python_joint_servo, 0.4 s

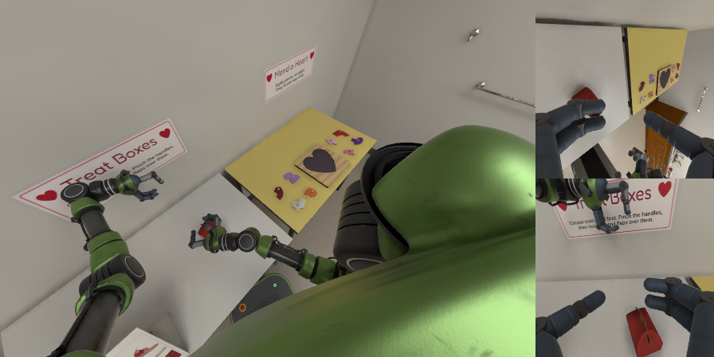R joints -36 -20 113 60 -30 40, 455 74 1109, 89 36 -29, 37 -93 -2, 46, tips 0 -32 129, 12 31 131, -12 31 131. L joints 13 37 59 83 -102 94, 674 154 1158, 2 -67 -74, 2 -74 67, 45, tips 0 32 130, 12 -31 131, -12 -31 131. Torso joints 815. Base. Camera 96 -36 1810, 49 -29 -82, -51 -86 0
right.servo_j([-0.637, -0.352, 1.974, 1.053, -0.529, 0.690])
right.gripper.move(0.046)
right.move_thumb(0.000, -0.032, 0.129)
right.move_index(0.012, 0.031, 0.131)
right.move_middle(-0.012, 0.031, 0.131)
left.servo_j([0.227, 0.648, 1.024, 1.450, -1.778, 1.642])
left.gripper.move(0.045)
left.move_thumb(0.000, 0.032, 0.130)
left.move_index(0.012, -0.031, 0.131)
left.move_middle(-0.012, -0.031, 0.131)
torso.move(0.815)
base.move(0.000, 0.000, 0.000)

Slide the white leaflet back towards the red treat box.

right.servo_j([-0.709, -0.294, 1.882, 0.950, -0.571, 0.256])
left.gripper.move(0.046)
left.move_index(0.012, -0.032, 0.131)
left.move_middle(-0.012, -0.030, 0.131)
